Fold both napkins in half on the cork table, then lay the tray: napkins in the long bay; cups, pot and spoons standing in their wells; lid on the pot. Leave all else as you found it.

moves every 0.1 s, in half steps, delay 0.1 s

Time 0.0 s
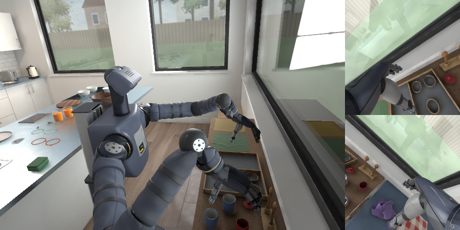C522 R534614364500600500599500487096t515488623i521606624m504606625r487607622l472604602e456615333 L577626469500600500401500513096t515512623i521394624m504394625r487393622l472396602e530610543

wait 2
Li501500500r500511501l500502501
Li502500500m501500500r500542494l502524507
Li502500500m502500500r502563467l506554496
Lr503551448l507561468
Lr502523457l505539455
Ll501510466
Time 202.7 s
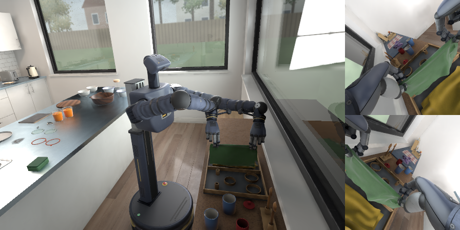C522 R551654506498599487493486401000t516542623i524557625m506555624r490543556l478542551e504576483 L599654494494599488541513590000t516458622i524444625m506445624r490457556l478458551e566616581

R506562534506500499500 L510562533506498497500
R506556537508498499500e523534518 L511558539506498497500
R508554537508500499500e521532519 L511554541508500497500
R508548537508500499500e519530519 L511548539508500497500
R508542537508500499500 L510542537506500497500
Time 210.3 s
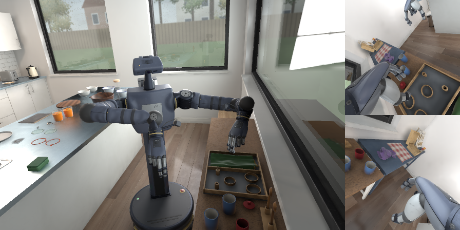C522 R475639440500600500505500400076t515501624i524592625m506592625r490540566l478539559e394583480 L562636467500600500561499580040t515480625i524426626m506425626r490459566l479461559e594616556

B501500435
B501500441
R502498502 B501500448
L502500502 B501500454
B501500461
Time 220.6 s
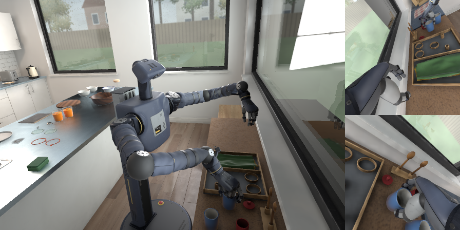C522 R551671429500600500585500448050t515514624i524579625m506579625r490541557l479540552e467601396 L605636540500600500475500597040t515480625i524426626m506425626r490459566l479461559e555615620

R563484572500518500500r500502499l500501499e595490559
R566498578500520500500e594504565
R566498576500522498500e592508574
R566498576498522498500e587508583
R566498578500520500500e580510588
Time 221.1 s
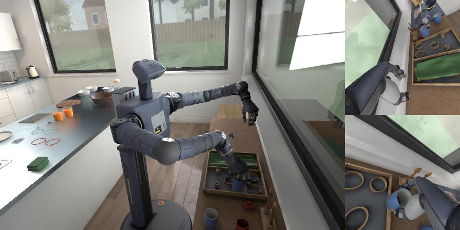C522 R568665448500600500575500433050t515514624i524579625m506579625r490543556l478542551e490599411 L606636540500600500475500597040t515480625i524426626m506425626r490459566l479461559e555615620

R566500578500520500500e570514592
R566500576500520498500
R566502576500520498500e558538602
R561508573500520498500e549560607
R543524550500514498500e530562582
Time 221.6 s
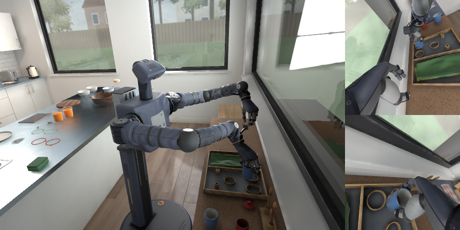C522 R586666469500600500560500420050t515514624i524579625m506579625r490543556l478542550e509604437 L606636540500600500475500597040t515480625i524426626m506425626r490459566l479461559e555616620

R523534527500506498500e512550547
R509524507500502498500e503528520
hold
hold
hold
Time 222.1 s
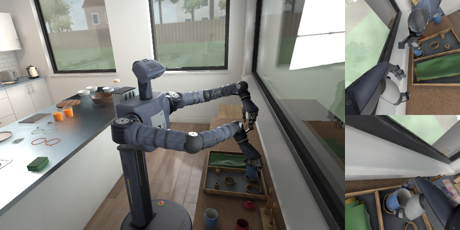C522 R593671476500600500554500416050t515514624i524579625m506579625r490543556l478542550e513615450 L606636540500600500475500597040t515480625i524426626m506425626r490459566l479461559e555615620

R500512500
R500526500
R500530500
R500526498t504535491
R500514500e496518501
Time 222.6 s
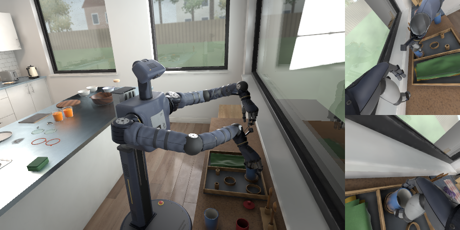C522 R593676476500600500555500416050t515514624i524579625m506579625r490543556l478542550e513617450 L606636540500600500475500597040t515480625i524426626m506425626r490459566l479461559e555615620

R500504500
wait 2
Rt502527495i498485498m500487497
Rt501509499i499495499m500495499
Rt500499500i500501500m500501500
Rt500498500i500502500m500502500
Rt500497500i500503500m500503500
Rt500497500i500504500m500504500
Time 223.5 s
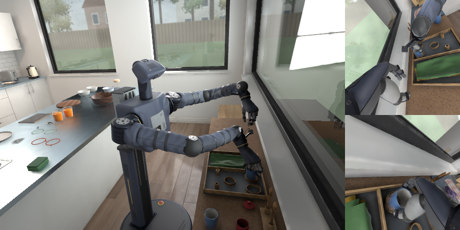C522 R593677476500600500555500416055t515511624i524581625m506581625r490543556l478542550e513620450 L606636540500600500475500597040t515480625i524426626m506425626r490459566l479461559e555615620

Rt500490499i500510500m500510500r500498504l500499503
R498500500t500493500i500506500m500506500r500499504
Rt500496500r500498507l501498506
Rl501499503
R500500500t500501500r500500504l500500502
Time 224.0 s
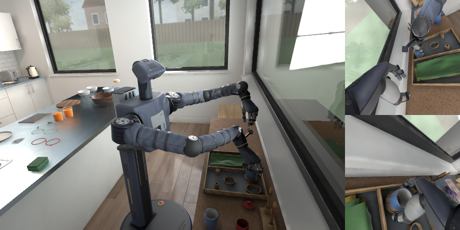C522 R593678476500600500555500416071t515503624i524589625m506589625r490541562l479540555e513620450 L606636540500600500475500597040t515480625i524426626m506425626r490459566l479461559e555615620

Rt500501500r500500502l500500502
Rr500500502
hold
Rr500500501l500500502
R500496500
R497472496
R490452490t500497500i500504500m500503500
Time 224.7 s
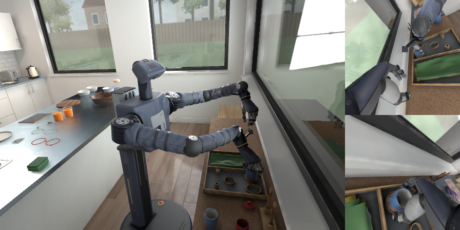C522 R593677476500600500555500416070t515504624i524589625m506589625r490541566l478539559e513620450 L606636540500600500475500597040t515480625i524426626m506425626r490459566l479461559e555615620

R463458462500498500500
R436476436500496500500e463486399
R425488419500496500500e451488391
R423494418500494502500e442494396
R422498420500494502500e435500404
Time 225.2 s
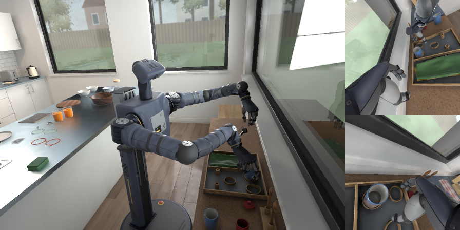C522 R579669462501600500557499418076t515501624i524593625m506592625r490541566l478539559e506615431 L605636540500600500475500597040t515480625i524426626m506425626r490459566l479461559e555615620

R422498422500494502500e428496409
R422498422500496502500e423492416
R422496420500496502500e416492421
R422498420500494502500e411492428
R422496420500494502500
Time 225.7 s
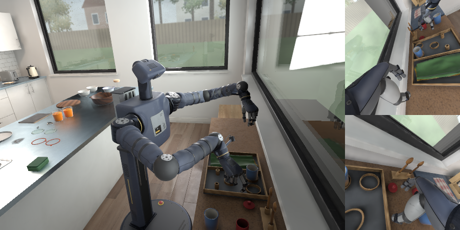C522 R558668441501600500561499421076t515501624i524593625m506592625r490541566l478539559e486614407 L606636540500600500475500597040t515480625i524426626m506425626r490459566l479461559e555615620

R424496422500496502500
R424496422500496500500
R424496422500494500500e389486458
R424496422500494502500e387484466
R429496429500496502500e395488477
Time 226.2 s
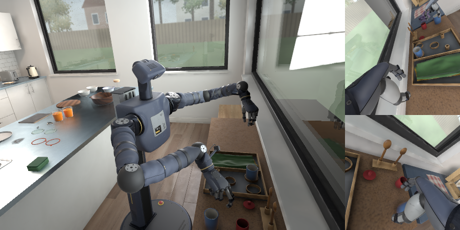C522 R537667419501600500565499424076t515501624i524593625m506592625r490541566l478539559e457612392 L606636540500600500475500597040t515480625i524426626m506425626r490459566l479461559e555616620

R441498439500496500500e409492487
R466498465
R488500488
hold
hold
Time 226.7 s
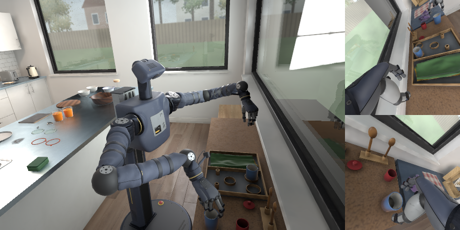C522 R526666409500600500567500426076t515501624i524593625m506592625r490541566l478539559e438610389 L605636540500600500475500597040t515480625i524426626m506425626r490459566l479461559e555615620

hold
hold
R502514500
R502530500
R502542500
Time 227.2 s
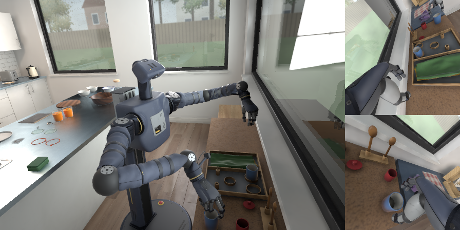C522 R527669409500600500567500426076t515501624i524593625m506592625r490541566l478539559e439611389 L605636540500600500475500597040t515480625i524426626m506425626r490459566l479461559e555615620

R500544500
R500542500
R500536500
R500520500
R500506500
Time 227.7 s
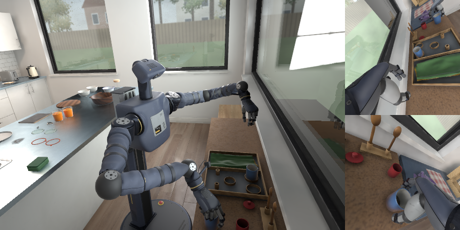C522 R527679409500600500567500426076t515501624i524593625m506592625r490541566l478539559e440615389 L606636540500600500475500597040t515480625i524426626m506425626r490459566l479461559e555615620

hold
R498500500t500505500i500495500m500496500
Rt500512500i500487500m500488500
Rt500512500i500487500m500488500
Rt500511500i500488500m500488500
Rt500509500i499500500m500495500
